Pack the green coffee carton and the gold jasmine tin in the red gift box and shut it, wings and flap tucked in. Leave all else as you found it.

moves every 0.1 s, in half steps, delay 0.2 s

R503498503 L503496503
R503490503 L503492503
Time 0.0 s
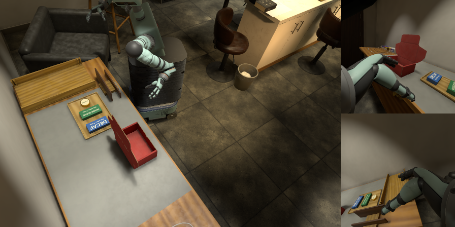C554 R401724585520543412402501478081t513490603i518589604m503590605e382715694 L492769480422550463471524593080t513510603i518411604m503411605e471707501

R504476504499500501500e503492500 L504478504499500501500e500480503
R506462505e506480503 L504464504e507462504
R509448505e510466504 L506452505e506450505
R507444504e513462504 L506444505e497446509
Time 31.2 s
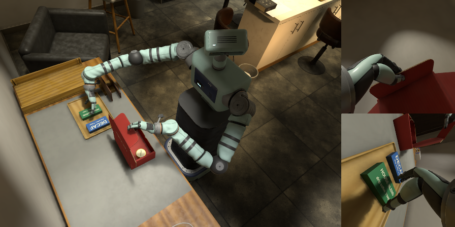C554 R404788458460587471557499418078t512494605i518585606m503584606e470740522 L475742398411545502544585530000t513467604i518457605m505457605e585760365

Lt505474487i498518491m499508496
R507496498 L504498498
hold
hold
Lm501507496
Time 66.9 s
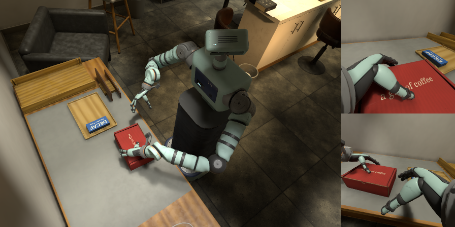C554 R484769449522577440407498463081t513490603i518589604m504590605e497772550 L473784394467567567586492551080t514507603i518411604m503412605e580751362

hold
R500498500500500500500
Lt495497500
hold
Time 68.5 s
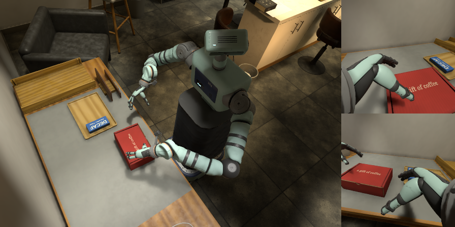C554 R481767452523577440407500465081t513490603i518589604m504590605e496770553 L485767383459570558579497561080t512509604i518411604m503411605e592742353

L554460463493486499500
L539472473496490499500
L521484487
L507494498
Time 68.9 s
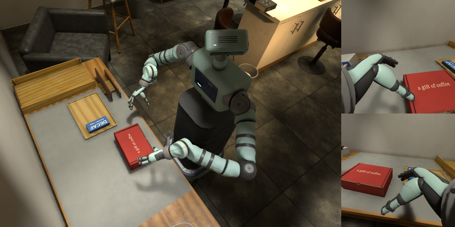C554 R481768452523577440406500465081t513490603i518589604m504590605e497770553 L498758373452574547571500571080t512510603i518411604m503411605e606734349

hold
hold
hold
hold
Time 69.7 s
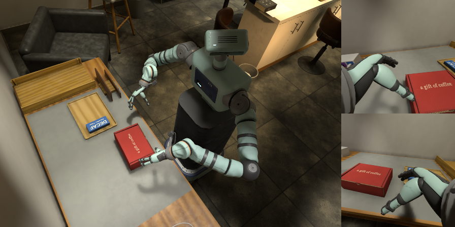C554 R481768452523577440406500465081t513490603i518589604m504590605e496770552 L500757372452574547570500572080t512510603i518411604m503411605e609732348

hold
hold
hold
hold
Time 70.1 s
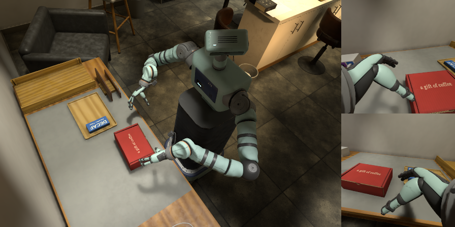C554 R481768452523577440406500465081t513490603i518589604m504590605e496770552 L500757372452574547570500572080t512510603i518411604m503411605e609732348

done
